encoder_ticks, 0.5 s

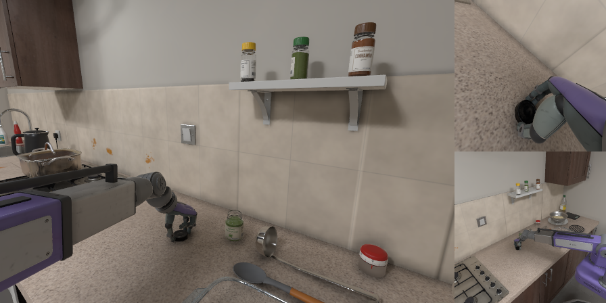R joints -18 83 134 -16 -49 27, 741 199 15, 0 0 -100, 100 -3 0, 44, tips 15 16 122, 24 75 123, 6 75 123, -9 31 76, -18 32 68. Torso joints 703. Camera 287 -304 436, 80 56 -22, 58 -82 1
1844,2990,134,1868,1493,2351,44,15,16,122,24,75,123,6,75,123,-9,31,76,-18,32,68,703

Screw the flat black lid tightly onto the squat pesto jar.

1868,3024,131,1960,1484,2195,29,17,38,117,23,62,121,6,62,120,-8,29,69,-16,31,60,703
